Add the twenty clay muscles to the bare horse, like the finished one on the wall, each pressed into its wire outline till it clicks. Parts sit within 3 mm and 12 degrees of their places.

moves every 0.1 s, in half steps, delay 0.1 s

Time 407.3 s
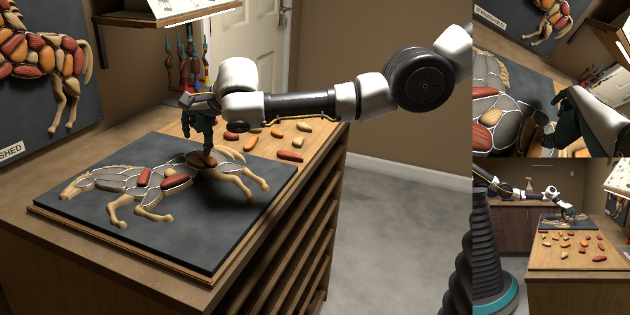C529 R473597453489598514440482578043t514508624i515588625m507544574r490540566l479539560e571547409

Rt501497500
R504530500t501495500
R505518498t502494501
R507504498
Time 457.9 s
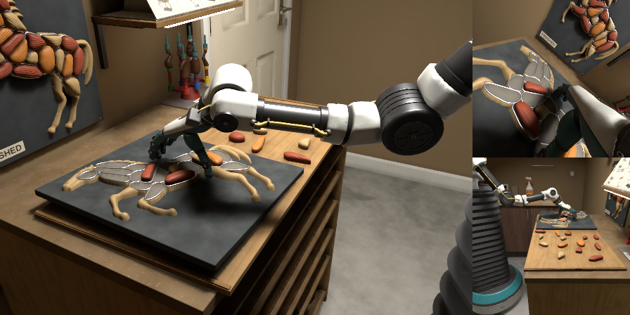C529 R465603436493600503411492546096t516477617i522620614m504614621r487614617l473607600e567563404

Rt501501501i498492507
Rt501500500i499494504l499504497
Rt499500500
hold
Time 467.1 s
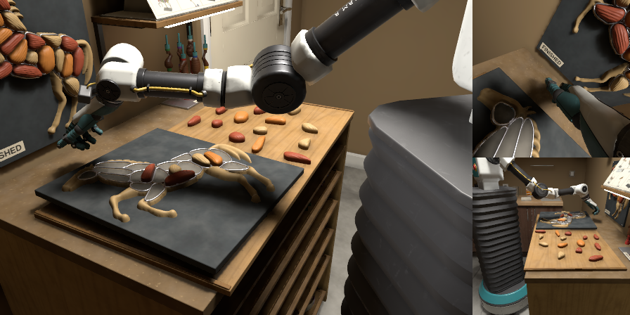C529 R417601447507600497406508533000t565595580i523580604m505584611r487579606l468569591e515551422

R503516475497474490500
R503518480498480493500
R503520486500488496500
R505524493
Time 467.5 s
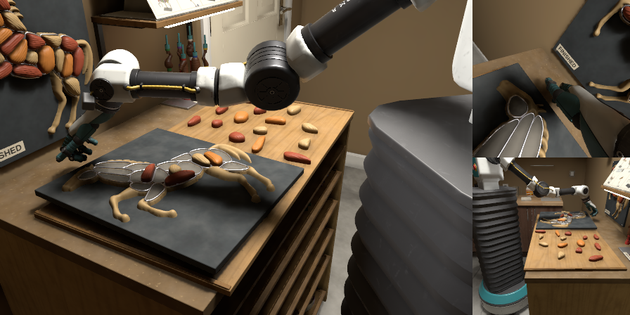C529 R417605443513599497403513518000t565595580i523580604m505584611r487579606l468569591e512549420

R506522496
R505520498
R505518498
R507514498
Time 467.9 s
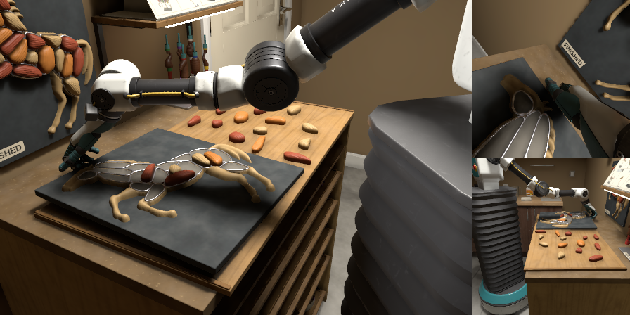C529 R418610443514599498403514517000t565595580i523580604m505584611r487579606l468569591e512548419

R510510497
R511506498
R512504496
R514504497
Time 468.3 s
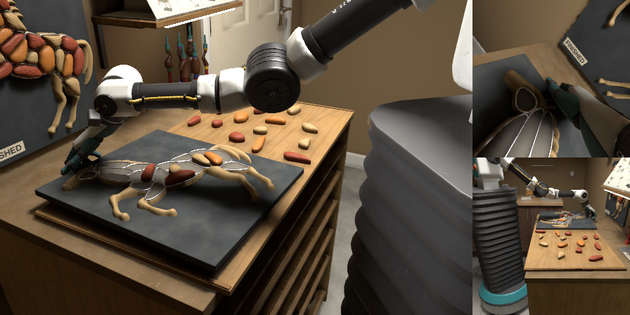C529 R418612443513599498403514518000t564597579i523580604m505584611r487579606l468569591e512549419

R516502498
R518500498
R518498498t503497503
Rt503496504i499499500
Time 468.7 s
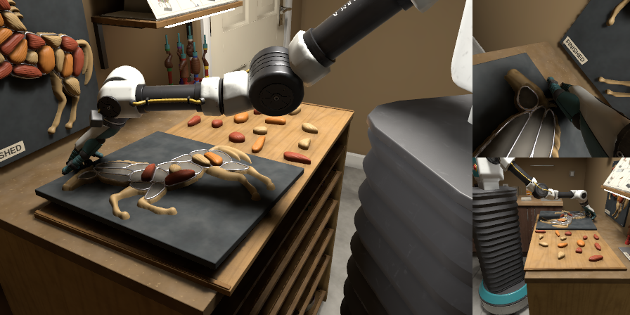C529 R420612443513599497403513518000t562598577i523581605m505584611r487579606l468569591e514551420

Rt504495504
hold
Rt505494505
Rt505493506i500499500
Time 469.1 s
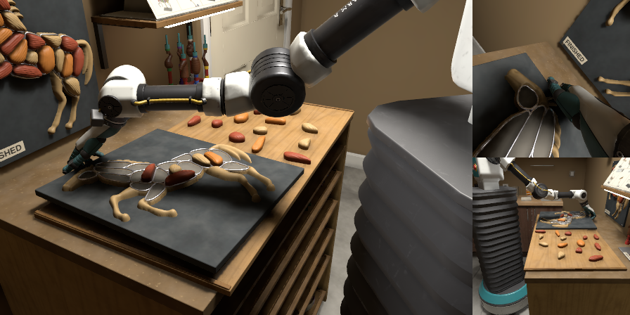C529 R420612442513599497403513518000t562598577i523581605m505584611r487579606l468569591e515552420

R513502501497498497500t506493506
R514500503491498495500t506492507
R515498506486498492500
R517498506484500492500t505492507i501499500
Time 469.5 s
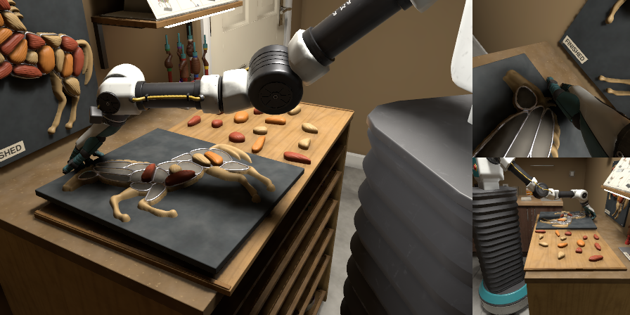C529 R420612443515599493403516518000t564597578i523580605m505584611r487579606l468569591e514550420

R519496512488500493500i501500500
R522498515
R524498520i500501500
R526500523t504494505
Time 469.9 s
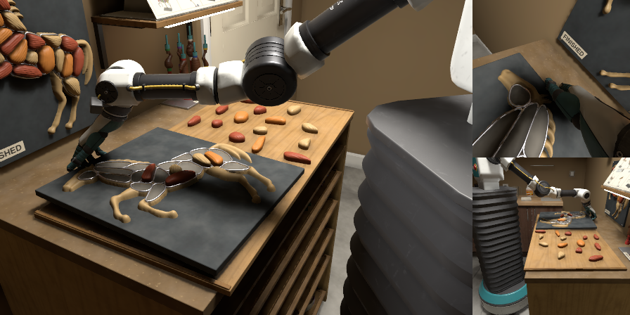C529 R422611445518597486404521518000t565595580i524580605m505584611r487579606l468569591e512547423

R527500525
R526502527i499498499
R527500525t501496505
R526494523t500496505
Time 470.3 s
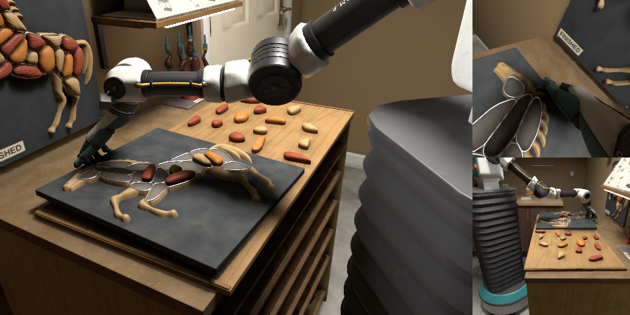C529 R424611449518597486404520518000t568593580i523582606m505584611r487579606l468569591e515548426

R522488515t498497505i499497498
R519484507i499496498
R514480503t496499504
R510478502i500494498
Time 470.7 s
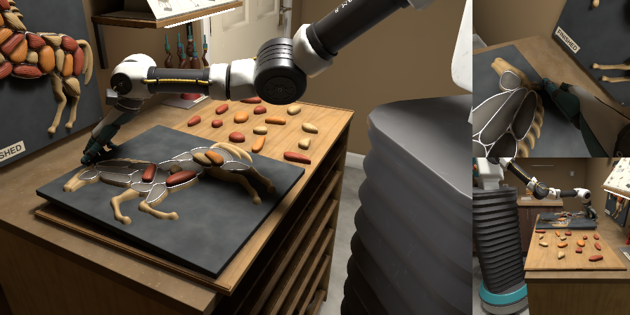C529 R427610451519597486404521517000t568592582i523584606m505584611r487579606l468569591e517549429

R508476501t497500502
R506476500t496501501i501492497
R504476500t496502501i501491496
Rt496502500i501490495
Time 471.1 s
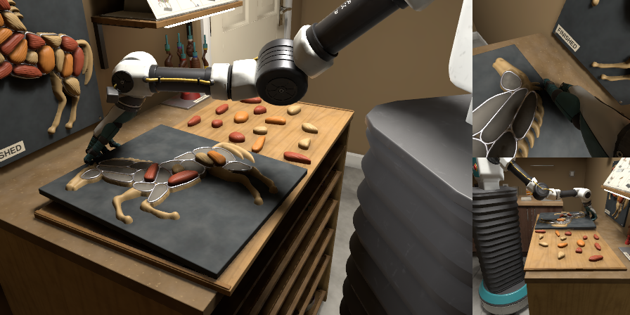C529 R428609452521597486404523517000t567592583i523585607m505584611r487579606l468569591e519550430

Rt495503500
Rt494504499i500489494
Rt493505498i500489493
Rt493505498i500488493
R500474496t493505498i500488493
R502470494
